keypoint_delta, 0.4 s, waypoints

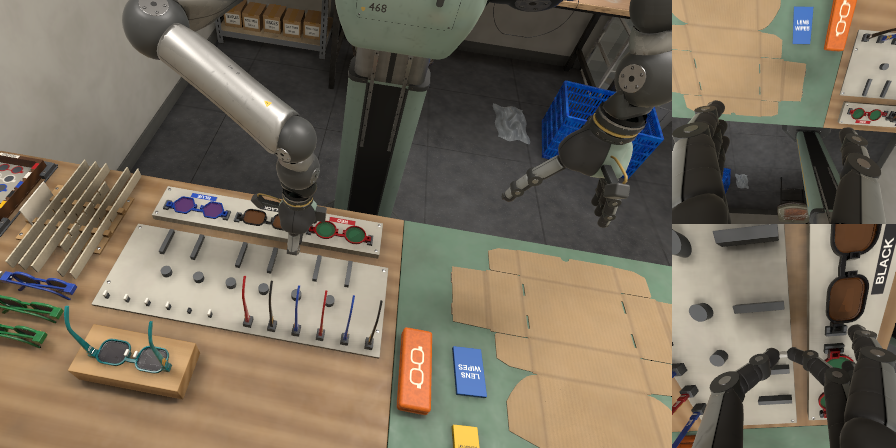R -28 765 535, 0 100 0, 17 0 99, 7, tips 0 -14 145, 23 78 145, 0 11 146, -23 77 145. L 400 488 448, 0 100 0, -99 0 16, 126, tips 0 76 145, 23 -74 147, 0 -74 147, -23 -74 147. Base. Camera 815, 6 79 61, 100 -8 0

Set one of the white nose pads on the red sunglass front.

R572502550501500508499500494t500508497i500500500m500488495r500500500 L500500500 B500500500
